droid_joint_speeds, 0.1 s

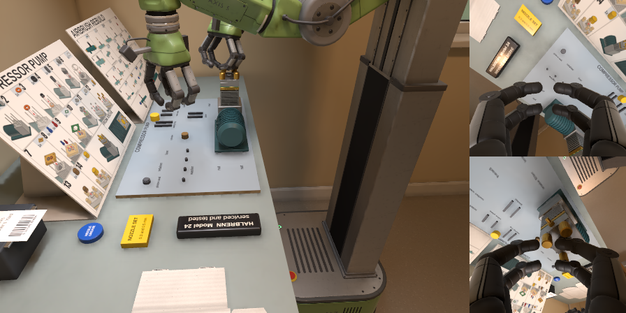R joints -21 -42 65 88 148 119 20, 390 -42 996, 17 22 -96, -79 62 0, 20, tips 18 -18 131, 18 18 131, -18 18 130, -18 -18 131. L joints 6 -11 58 66 120 148 -116, 490 239 1012, 0 0 -100, 65 -76 0, 15, tips 19 15 131, 18 -16 131, -18 -15 130, -18 15 130. Torso joints 846. Base. Camera 389 846 1278, -4 -83 -55, -100 5 0

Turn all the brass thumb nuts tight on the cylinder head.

[0.00, 0.02, 0.01, -0.02, -0.01, 0.01, -0.01, 0.91, 0.000, 0.025, 0.000, 0.000, -0.024, 0.000, 0.000, -0.026, 0.000, 0.000, 0.026, 0.000, 0.00, 0.00, 0.00, 0.00, 0.00, 0.00, 0.00, 0.88, 0.000, 0.000, 0.000, 0.000, 0.000, 0.000, 0.000, 0.000, 0.000, 0.000, 0.000, 0.000, 0.000, 0.000, 0.000, 0.00]
